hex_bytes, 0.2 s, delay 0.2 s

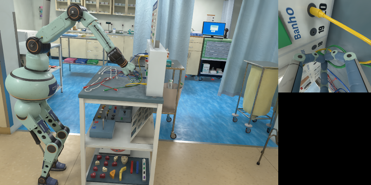R 17 395 1441, 63 69 36, -77 52 37, 2, tips 0 -6 130, 10 1 133, -10 4 134. Base. Camera 1336, 2 33 94, 100 -7 0

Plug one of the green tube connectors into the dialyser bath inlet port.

8067F1819800800800FFF8007E981381A81581A7EE80E81A800800800
